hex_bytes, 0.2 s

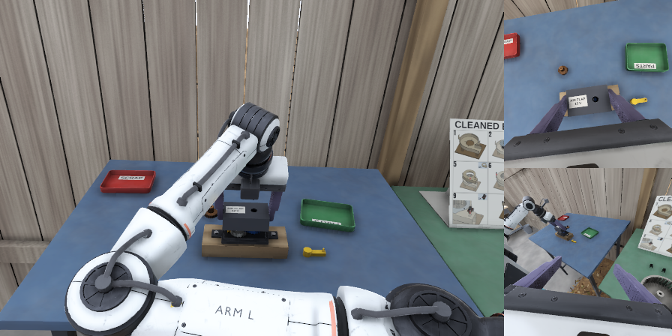R 559 272 398, -63 54 56, 77 33 54, 128. L 11 433 627, -2 90 43, 100 0 3, 93. Camera 520, 3 46 89, 100 -6 0

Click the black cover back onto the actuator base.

8008008008008008000007D97FF855800800800594
